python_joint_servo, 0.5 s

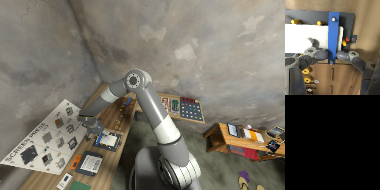R joints -23 54 51 104 -68 59 10, 317 472 45, -3 0 -100, 28 96 -1, 18, tips 0 -22 158, 30 114 166, 0 19 160, -30 115 166. Torso joints 763. Base. Camera 19 153 831, 67 -3 -74, -5 -100 0
arm.servo_j([-0.395, 0.948, 0.890, 1.813, -1.193, 1.028, 0.167])
arm.gripper.move(0.018)
arm.move_thumb(0.000, -0.022, 0.158)
arm.move_index(0.030, 0.114, 0.166)
arm.move_middle(0.000, 0.019, 0.160)
arm.move_ring(-0.030, 0.115, 0.166)
torso.move(0.763)
base.move(0.000, 0.000, 0.000)

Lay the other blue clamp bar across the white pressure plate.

arm.servo_j([-0.300, 0.902, 0.928, 1.810, -1.162, 1.081, 0.048])
arm.gripper.move(0.021)
arm.move_thumb(0.000, -0.023, 0.158)
arm.move_index(0.030, 0.124, 0.157)
arm.move_middle(0.000, 0.021, 0.160)
arm.move_ring(-0.030, 0.123, 0.159)
